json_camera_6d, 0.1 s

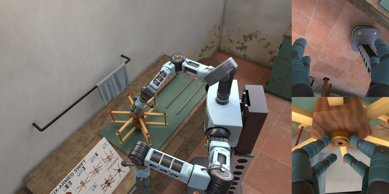R -74 83 1568, -42 51 75, -24 73 -64, 27, tips 19 -21 131, 19 22 131, -19 13 129, -19 -15 129. L -1 361 1047, 11 67 73, 17 -74 65, 112, tips 19 66 131, 19 -66 131, -19 -66 131, -19 66 131. Base. Camera 1404, -11 -68 -73
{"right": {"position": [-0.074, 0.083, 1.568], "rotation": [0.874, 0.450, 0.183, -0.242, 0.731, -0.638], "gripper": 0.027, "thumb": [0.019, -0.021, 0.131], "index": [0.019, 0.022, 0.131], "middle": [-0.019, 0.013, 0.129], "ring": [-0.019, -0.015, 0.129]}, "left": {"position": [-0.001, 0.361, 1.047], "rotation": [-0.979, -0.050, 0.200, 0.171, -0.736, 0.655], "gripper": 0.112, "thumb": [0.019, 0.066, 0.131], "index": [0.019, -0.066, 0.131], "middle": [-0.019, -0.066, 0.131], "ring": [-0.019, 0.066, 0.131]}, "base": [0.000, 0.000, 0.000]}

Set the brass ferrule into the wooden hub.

{"right": {"position": [-0.074, 0.084, 1.568], "rotation": [0.874, 0.449, 0.183, -0.242, 0.731, -0.638], "gripper": 0.012, "thumb": [0.019, -0.016, 0.129], "index": [0.018, 0.015, 0.129], "middle": [-0.019, 0.014, 0.130], "ring": [-0.019, -0.014, 0.129]}, "left": {"position": [-0.001, 0.361, 1.047], "rotation": [-0.979, -0.051, 0.199, 0.171, -0.736, 0.655], "gripper": 0.112, "thumb": [0.019, 0.066, 0.131], "index": [0.019, -0.066, 0.131], "middle": [-0.019, -0.066, 0.131], "ring": [-0.019, 0.066, 0.131]}, "base": [0.000, 0.000, 0.000]}
